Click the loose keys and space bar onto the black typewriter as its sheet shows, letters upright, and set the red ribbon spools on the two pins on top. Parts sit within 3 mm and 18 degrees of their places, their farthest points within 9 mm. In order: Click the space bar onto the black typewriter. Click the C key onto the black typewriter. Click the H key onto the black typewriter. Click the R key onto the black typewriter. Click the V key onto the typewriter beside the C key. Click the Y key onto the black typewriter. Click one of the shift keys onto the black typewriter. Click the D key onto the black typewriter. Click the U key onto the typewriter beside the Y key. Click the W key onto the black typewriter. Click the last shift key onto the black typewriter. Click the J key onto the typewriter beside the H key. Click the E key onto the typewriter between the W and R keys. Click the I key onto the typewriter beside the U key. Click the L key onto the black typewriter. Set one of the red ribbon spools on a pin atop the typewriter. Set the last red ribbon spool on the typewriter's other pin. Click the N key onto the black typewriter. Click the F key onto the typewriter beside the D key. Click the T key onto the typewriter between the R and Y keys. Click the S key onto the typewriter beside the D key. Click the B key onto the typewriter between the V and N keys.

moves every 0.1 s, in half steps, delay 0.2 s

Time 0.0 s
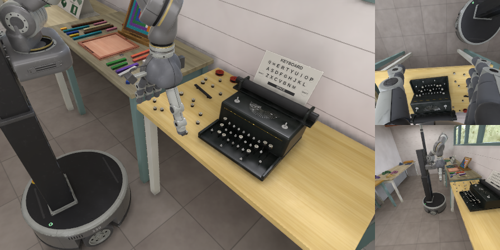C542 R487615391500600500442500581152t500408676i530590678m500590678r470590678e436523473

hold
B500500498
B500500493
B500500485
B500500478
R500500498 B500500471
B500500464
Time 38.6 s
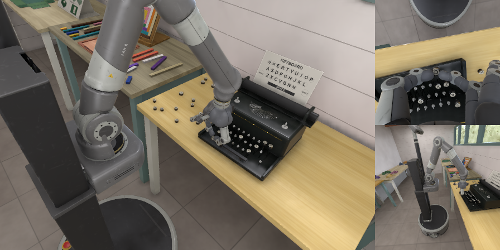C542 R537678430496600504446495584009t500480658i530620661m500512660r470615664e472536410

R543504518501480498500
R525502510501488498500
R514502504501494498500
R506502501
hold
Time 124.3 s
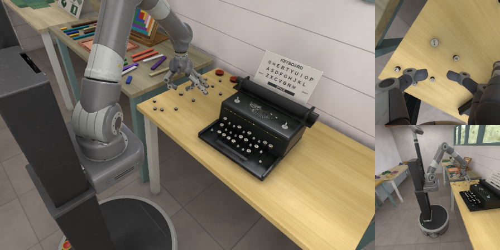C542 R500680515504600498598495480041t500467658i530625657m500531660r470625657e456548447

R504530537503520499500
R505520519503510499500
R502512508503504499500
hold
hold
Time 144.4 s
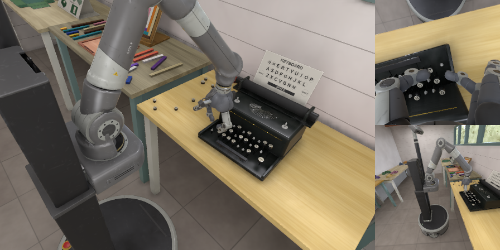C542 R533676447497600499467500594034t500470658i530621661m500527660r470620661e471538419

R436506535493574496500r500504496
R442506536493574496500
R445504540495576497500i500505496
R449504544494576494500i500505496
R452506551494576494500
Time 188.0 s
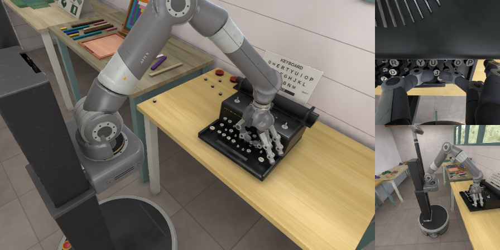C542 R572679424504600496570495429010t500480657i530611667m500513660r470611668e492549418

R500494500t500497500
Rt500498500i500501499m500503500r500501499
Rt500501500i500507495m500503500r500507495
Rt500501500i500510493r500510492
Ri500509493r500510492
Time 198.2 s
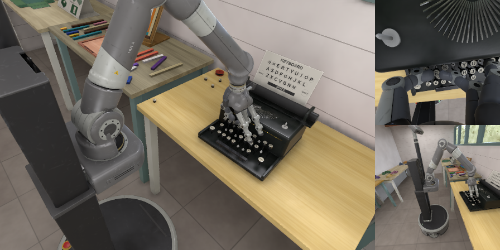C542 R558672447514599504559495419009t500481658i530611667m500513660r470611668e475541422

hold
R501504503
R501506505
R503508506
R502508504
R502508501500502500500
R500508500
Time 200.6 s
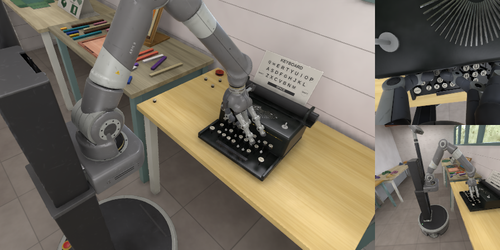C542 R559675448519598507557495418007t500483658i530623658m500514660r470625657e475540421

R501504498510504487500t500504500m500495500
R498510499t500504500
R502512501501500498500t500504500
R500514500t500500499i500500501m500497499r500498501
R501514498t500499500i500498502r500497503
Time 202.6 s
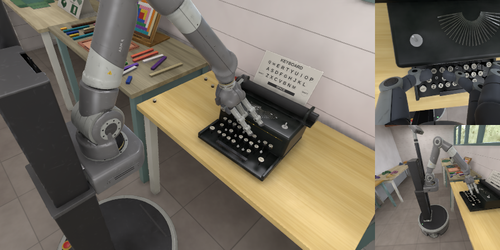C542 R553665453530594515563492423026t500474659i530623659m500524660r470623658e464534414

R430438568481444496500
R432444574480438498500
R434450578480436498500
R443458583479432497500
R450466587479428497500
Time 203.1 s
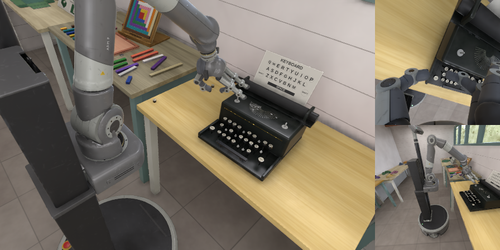C542 R532646473527595514594478473034t500470658i530622659m500528660r470624657e450530406

R463480592480426498500
R474494593481424496500
R489512595481424496500
R502526596483426497500
R515542594485428498500
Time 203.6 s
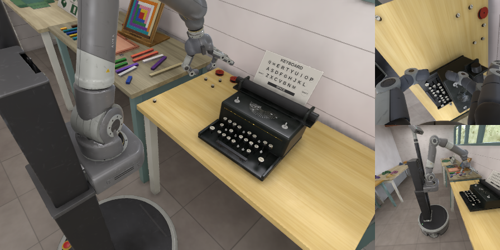C542 R521640497522597511586476545034t500470658i530622659m500528660r470624657e454533419

R524554590488432497500
R533562586489436498500
R540570583490440497500
R544576579492444498500
R545580577492448498500
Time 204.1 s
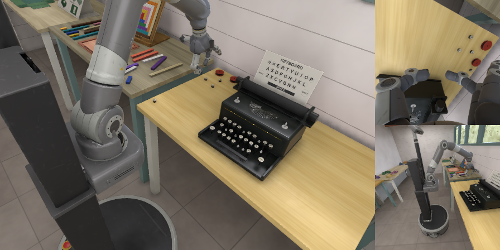C542 R527654523516598509539485591034t500470658i530622659m500528660r470624657e469548441

R549584572495452497500
R548584569497454498500
R543576557497462498500
R537568544497470498500
R528554532499478497500
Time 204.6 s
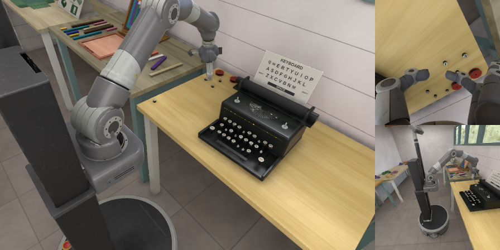C542 R537674541513599508496492600034t500470658i530622659m500528660r470624657e482569456

R520542521501486498500
R510526510
R504514505
R502504501
hold
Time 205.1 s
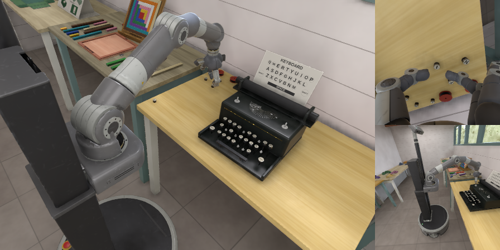C542 R544688550512599508477495597034t500470658i530622659m500528660r470624657e489586464

hold
hold
hold
R500508500t500506500i500502498m500495500
R500516500
R502522501m500495500
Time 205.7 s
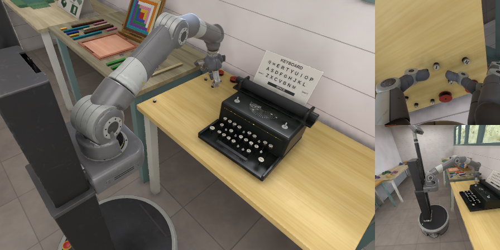C542 R544688550512599509478494597034t500470658i530622659m500528660r470624657e489586464

R502520501t500503500i500503497m500495500
R500516500t500502500m500495500
R500512500t500502500m500495500
Rt500503500m500495500
Rt500504500m500495500
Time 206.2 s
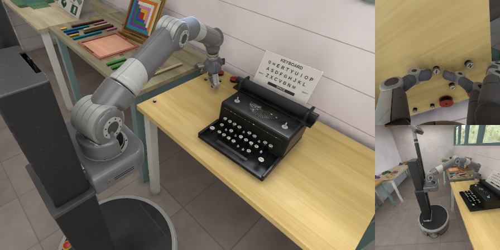C542 R544694550512599508478494597020t500476658i530621660m500520660r470624657e490589464

Rt500504500m500495500
Rt500505500m500495500
Rt500505499m500495500
Rt500500499m500499499
Rt500501498i500502498m500496497r500497503
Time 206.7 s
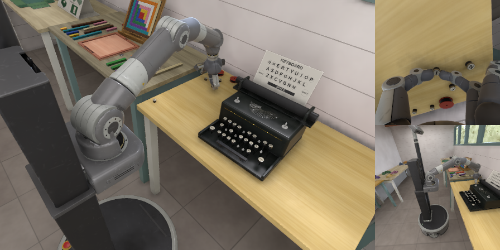C542 R544694550512599509478494597009t500481659i530621660m500513661r470624657e490589464

Ri500499500r500494505
R499500497t500502499i500498501m500496498r500493506
R495490493i500499501r500492506
R488476484i500501499r500493506
R471468462500496500500r500494505
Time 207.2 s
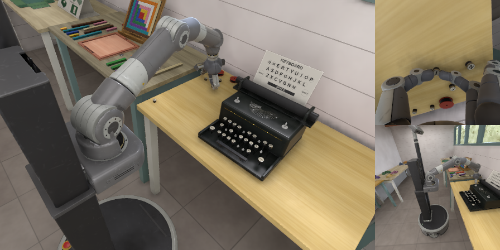C542 R544694549512599508478495597009t500480658i530615665m500513660r470619662e489588464

R454466439498492499500
R442468420497490501500i500498501r500501499
R436472410499490502500i500496503
R435476400499488502500
R435476393499486502500i500496503r500499501
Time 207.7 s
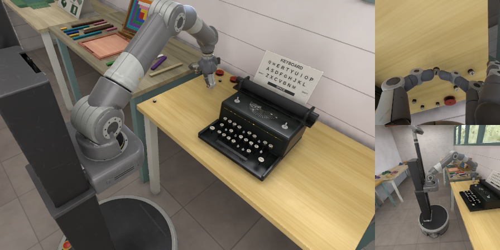C542 R533686534512599509472495596009t500480658i530615665m500513660r470613667e483564451

R437478390497484501500
R442480385496484502500
R448482382496484502500i500499500r500502499
R460482377497482501500
R477482376499480502500
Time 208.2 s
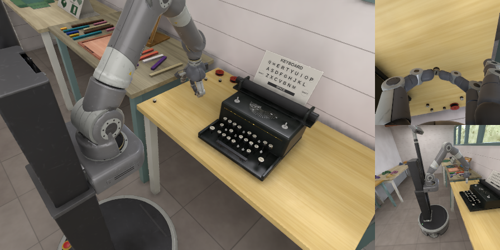C542 R516680504511599511458495591009t500480658i530611668m500513660r470613667e473543430

R497484373498480503500
R519484375496478502500
R541484381497478501500
R563484391499478502500
R583486400499480502500
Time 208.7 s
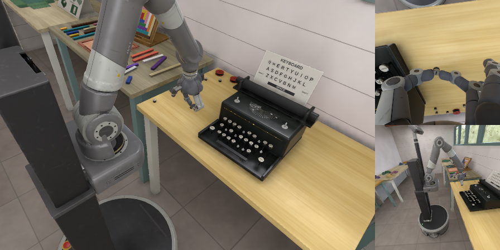C542 R514675470508599512441495581009t500480658i530611667m500513660r470614666e466533407

R597488413499482502500
R603488421499482502500
R610488430498484499500
R613490436498486499500
R615492442498486499500
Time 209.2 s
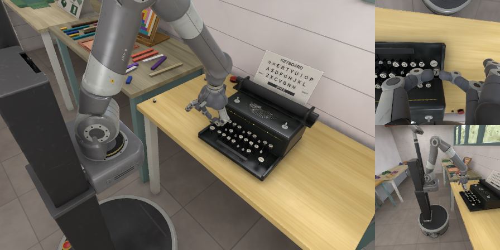C542 R535671447505599514428494569009t500480658i530611667m500513660r470614666e473534399

R614494446501486498500
R606498453501488498500
R592502461501492498500
R573506470499494497500
R552510482499494497500
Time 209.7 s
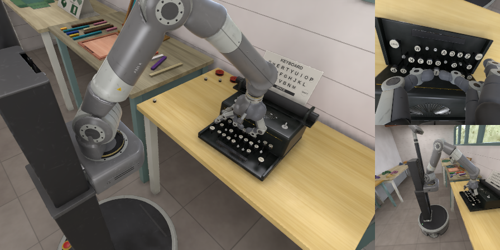C542 R569670430503599514419494558009t500480658i530611667m500513660r470614666e493544391

R531512490
R515510495
R504506498
hold
hold
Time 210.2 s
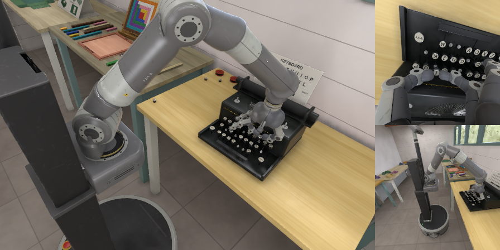C542 R579672426503599514417495555009t500480658i530611667m500513660r470614666e499549390

hold
R500498500
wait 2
R501504503500498500500
R502508504500494500500
R502510504
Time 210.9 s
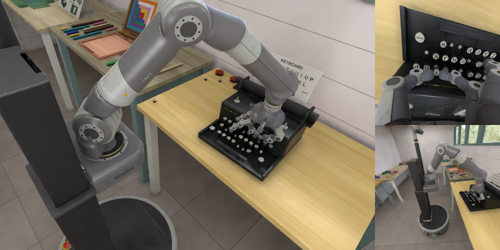C542 R579672426504599514417495555009t500480658i530611667m500513660r470614666e499549390

R501510503500496500500
R499508502
R500508500500500500500
hold
hold
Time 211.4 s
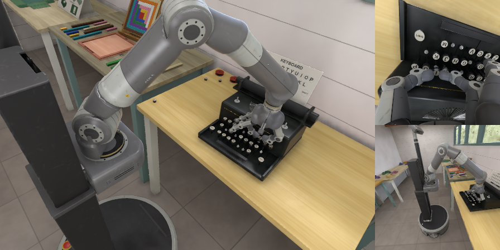C542 R580675427503599514415495552009t500480658i530611667m500513660r470614666e501550390

hold
R500502500t500501499m500498499
Rt500500499m500499500r500501500
R500498500t500498500m500502500
R500496500t500497500m500503500
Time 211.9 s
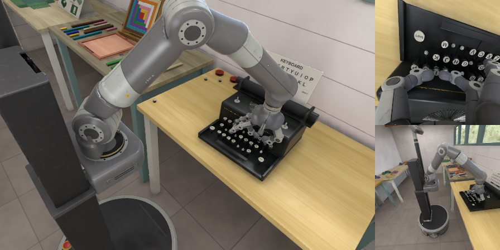C542 R580675427503599514415495552009t500480658i530611667m500513660r470614666e501550390

R500496500i500502499m500505500r500501499
Rt500501500i500508495r500506495
R500498500i500510493r500508494
Ri500509493r500508493
Ri500506495r500506495
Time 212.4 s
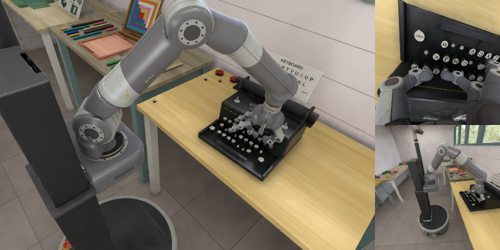C542 R580675427503599514415495552015t500479658i530616664m500517660r470616664e501550390

Ri500504496
R502500501506500497500t500505500i500503497m500495500
R502500501515498490500i500501499
R502498501520496486500m500495500
R501498503522496485500t500504500m500495500
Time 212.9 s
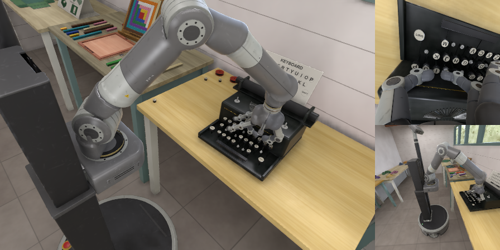C542 R580675427506598520414495552009t500483658i530621660m500515660r470622659e500549387

R501502503519498488500m500495500
R502508501t500504500m500495500r500502498
R499512502t500504500m500496500
R499514502t500504500
R497516501
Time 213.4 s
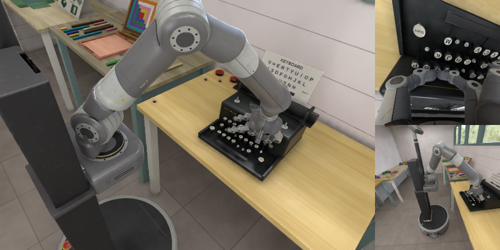C542 R581675428514594531413497550000t500488657i530622659m500508660r470622659e498549380

R497514501t500499500i500501499m500497499r500502498
R497510501t500499500i500499501m500497499r500500499
R497500501i500498501r500499500
R497494501i500498501
Rr500502498
R500498500i500496503
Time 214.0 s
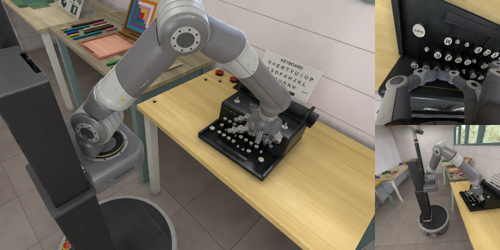C542 R581675428514594531413496550000t500487657i530620661m500508660r470617664e498549380

Rr500504497
hold
R496494500t500499500i500499501m500500499r500505496
R489484503500504500500t500492501i500503497m500508500r500505496
R468482511500512504500t500485502i500507494m500517500r500505495
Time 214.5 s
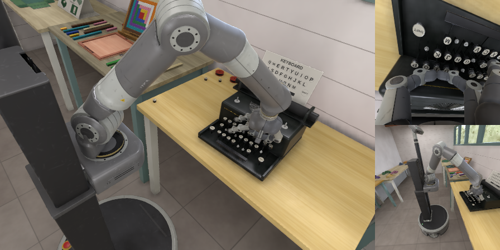C542 R580675428514594531413496550000t500487657i530616664m500508660r470618663e498548380

R437486521499520509500t500484500i500508493m500519500r500505495
R413498531498528511500i500505496
R398506536499536513500t500494500i500503498
R391514541499540513500t500498500
R390518543499540513500
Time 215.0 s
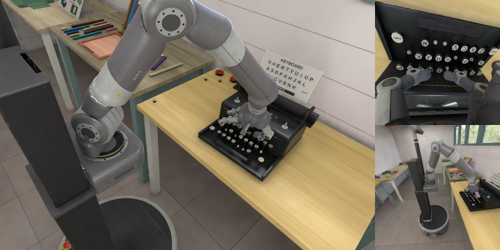C542 R565672433513595528424491565032t500471658i530624657m500527660r470620661e486540387

R391516545498540515500
R394514547498540515500
R396514553498542515500
R397512558496544514500
R400508560497544512500
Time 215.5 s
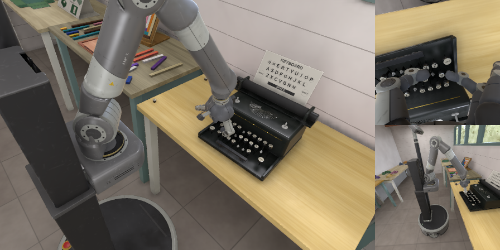C542 R535677446511597523457484589035t500470658i530625657m500528660r470620661e471534398

R407506562498542511500
R413506563497542512500
R418504566497542512500
R419504569497540510500
R421506572498540508500
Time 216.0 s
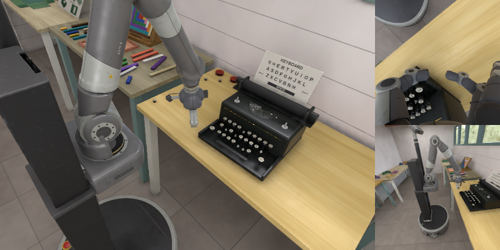C542 R509679463509598516499484599035t500470658i530625657m500528660r470620661e461532408

R422506579498542508500
R420508586498542508500
R421510588498542508500
R425512590496542507500
R427514590496540507500
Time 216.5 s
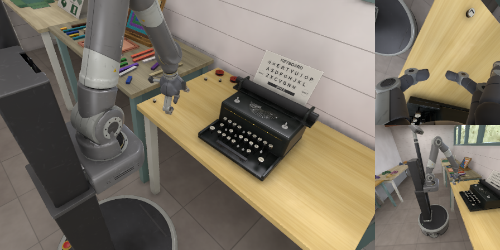C542 R487681484507599510538489592035t500470658i530625657m500528660r470620661e456535423

R435516580497536505500
R447518568500530504500
R463520552501522503500
R475520536499514502500
R486516520500508500500
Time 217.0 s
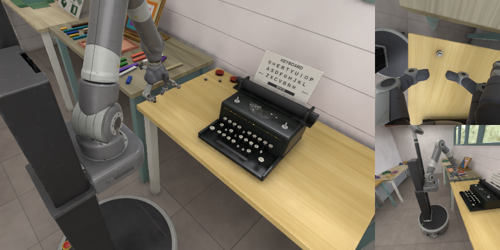C542 R470684504504600504566494575035t500470658i530625657m500528660r470620661e452541438

R495510509
R499506502502500501500
hold
hold
hold
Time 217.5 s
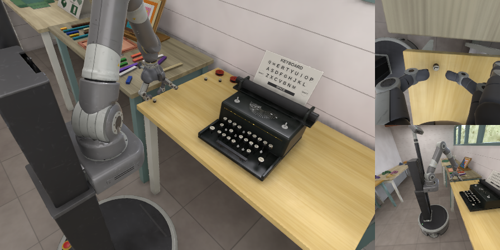C542 R466688510504600503571495570035t500470658i530625657m500528660r470620661e450545444

hold
R500506500t500507500m500495500
R499514497
R499522497m500495500
R500522500500498500500m500495500e496510514
R500518500t500502500m500495500
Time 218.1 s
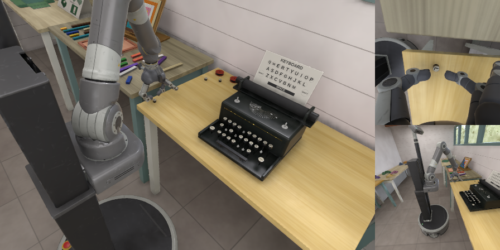C542 R466690509504600504571495570027t500474658i530625657m500525660r470620661e451545444

R500510500m500495500
R501504498t500503499m500495500
Rt500504499m500495500
Rt500504500m500495500
Rt500504500m500495500
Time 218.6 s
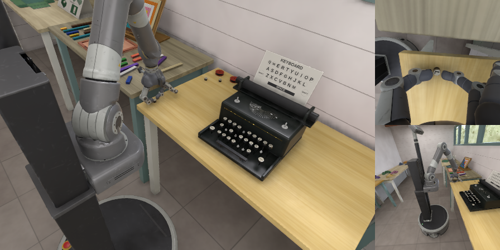C542 R466694509504600504571495571017t500478658i530625657m500518660r470620661e450547447

Rt500504500m500495500
Rt500499500m500499500
Rt500501499i500497503m500497498r500503497
Ri500495505r500500499
Rt500503499i500494505m500496498r500499501
hold
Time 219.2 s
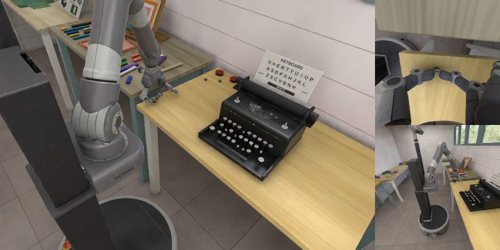C542 R466694509504600504571495571009t500481658i530624658m500513660r470619662e450547447

Ri500496503r500501499
Ri500495504
hold
Ri500496503r500497502
hold
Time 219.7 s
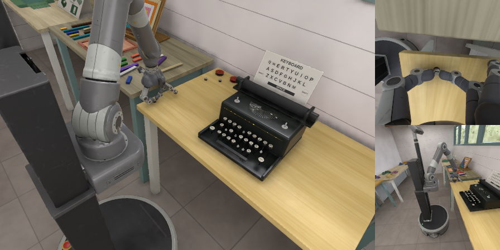C542 R466694509504600504571495571009t500481658i530616664m500513660r470617664e450547447

R500498500i500499500r500496503
R501484498i500499500r500496503
R508470491500498500500i500498501
R525462464500490500500
R546468436500482500500
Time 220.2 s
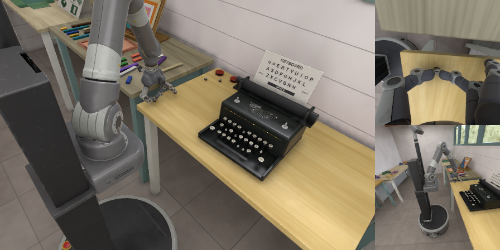C542 R467691509504600504570495571009t500481658i530612667m500513660r470612667e450545444

R558486420500478500500
R555510421500478500500
R540528442499484502500
R524532466497492501500
R512526484498496499500
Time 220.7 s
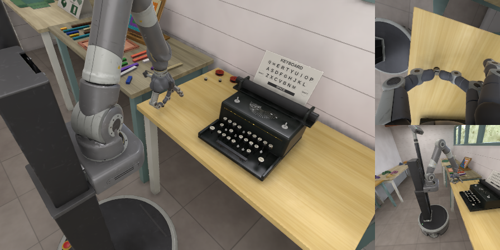C542 R480689490503600505556494583009t500481658i530611668m500513660r470611668e458540433

R503516495
R501508498
hold
hold
hold
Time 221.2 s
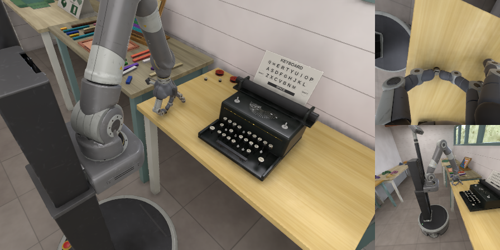C542 R481694488503600504555495584009t500481658i530611668m500513660r470611668e460542435

Rt500501499m500498499
Rt500501500m500499500
R500496500t500498500m500502500
R500492500t500497500m500503500
Rt500495500i500501499m500506500r500501499
R500498500i500507495m500506500r500507495
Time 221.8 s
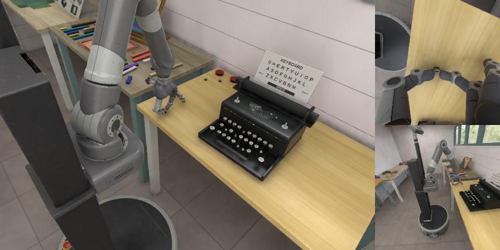C542 R481693488503600504555495584011t500480658i530611668m500515660r470611668e459541434

Rt500498500i500510492r500510492
Ri500510492r500510492
R500498500t500498500i500508494m500503500r500507494
R500488500500498500500t500493500m500508500
R500474500500492500500i500502498
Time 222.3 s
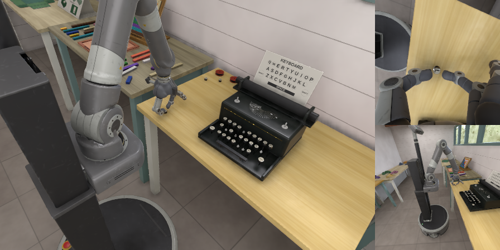C542 R481692488503600504555495584021t500476658i530622659m500521661r470622659e459541434

R498462499500472500500r500502499
R498460499501448498500i500501499
R500470500501430498500t500499500
R500484500499420497500
R500492500499416497500
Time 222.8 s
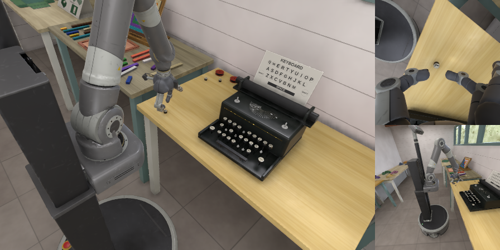C542 R481684488502600506521494598035t500470658i530625656m500528661r470624658e459537426

R498496499501416498500
R499500497502416497500
R501504498502418497500
R498506499502428497500
R500510500502440497500
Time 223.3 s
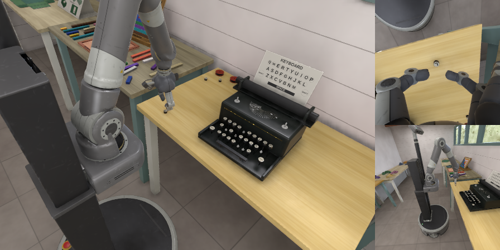C542 R481683488500600508443494582035t500470658i530625657m500528661r470624658e465537422

R498518499502456497500
R499524502501470498500
R500520500500484500500
R502512501
hold
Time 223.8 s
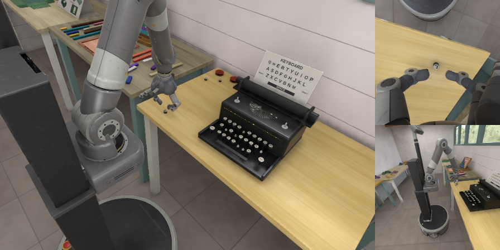C542 R481688488499600509416494554035t500470658i530625657m500528661r470624658e470539424

R500500500
hold
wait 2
R500508500501504498500t500506500m500494500
R500516500499506497500
R499522502498506499500
